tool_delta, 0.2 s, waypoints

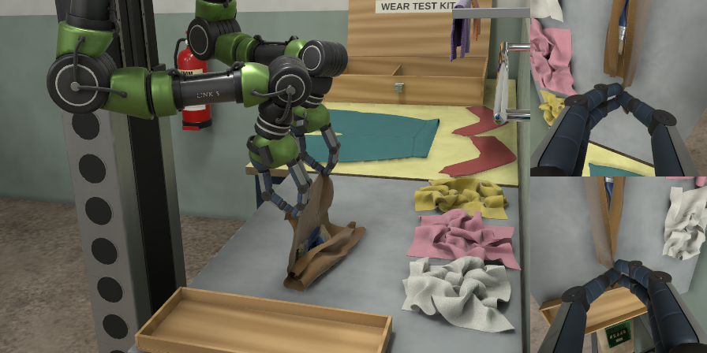R 30 456 1095, 29 95 -10, 90 -31 -31, 0, tips 0 -6 145, 12 4 146, -12 4 146. L 105 460 1324, 27 96 -10, -90 29 31, 0, tips 0 7 145, 12 -5 147, -12 -4 147. Base. Camera 1405, -2 34 94, 100 5 0

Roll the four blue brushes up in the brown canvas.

R499482503503500501500t500523487i500482491m500482490 L500517503497500500500t500478488i500518491m500516492 B500500500
